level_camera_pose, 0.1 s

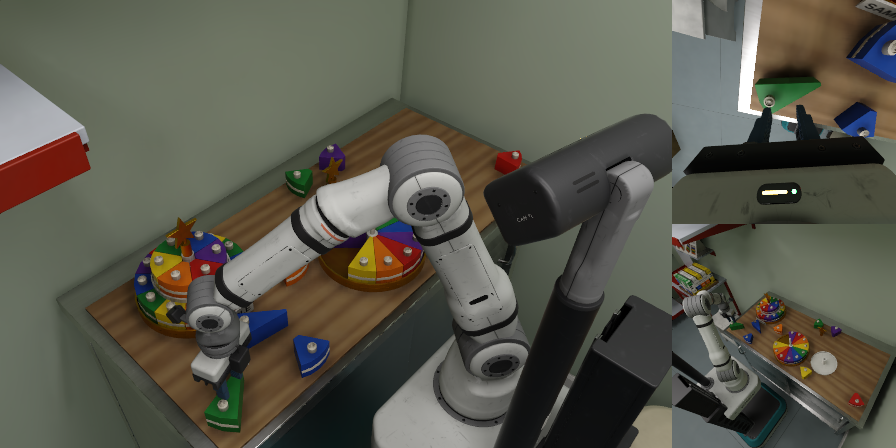R -189 928 586, 1 100 2, 41 -2 91, 35. Base. Camera 1941, 0 68 73, 100 0 0
R453732397501600502541498591035 B500500500

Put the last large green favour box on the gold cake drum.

R449733393501600501538499592035
